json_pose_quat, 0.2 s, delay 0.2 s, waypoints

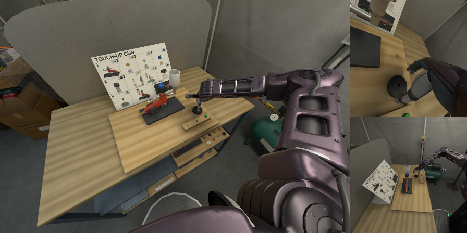R 527 -294 919, -1 0 -100, 90 -44 -1, 66, tips 12 0 105, 20 78 106, 5 78 105, -9 34 55, -18 33 50. Base. Camera 124 -26 1380, 61 -20 -77, -31 -95 0
{"arm": {"position": [0.527, -0.294, 0.919], "rotation": [0.002, -0.848, -0.530, 0.001], "gripper": 0.066, "thumb": [0.012, 0.000, 0.105], "index": [0.020, 0.078, 0.106], "middle": [0.005, 0.078, 0.105], "ring": [-0.009, 0.034, 0.055], "little": [-0.018, 0.033, 0.050]}, "base": [0.000, 0.000, 0.000]}

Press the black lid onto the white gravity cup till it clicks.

{"arm": {"position": [0.526, -0.293, 0.888], "rotation": [0.002, -0.847, -0.532, 0.002], "index": [0.019, 0.079, 0.106], "middle": [0.005, 0.079, 0.105], "ring": [-0.008, 0.033, 0.055], "little": [-0.018, 0.033, 0.049]}}
